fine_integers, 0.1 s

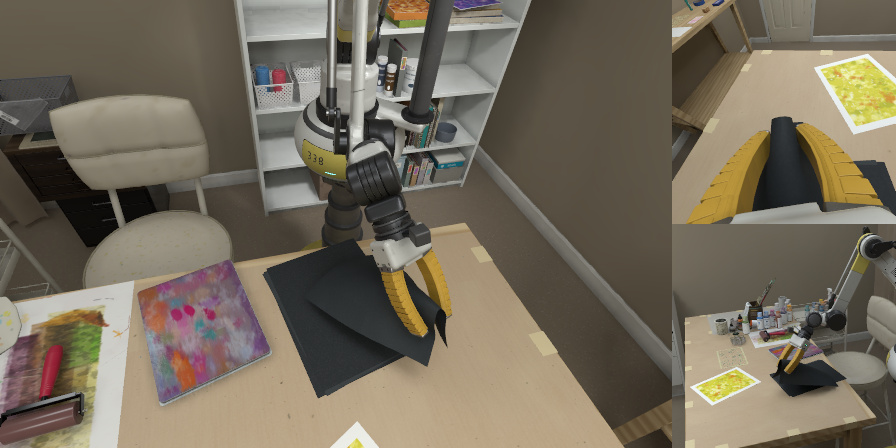R 526 438 133, 28 64 -71, 92 -40 0, 37. Camera 890 438 685, -62 -33 -71, -50 86 4
52574,43801,13311,-21587,-14105,-8845,3710

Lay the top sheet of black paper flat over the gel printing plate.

51906,41519,18311,-21295,-13886,-9177,3642
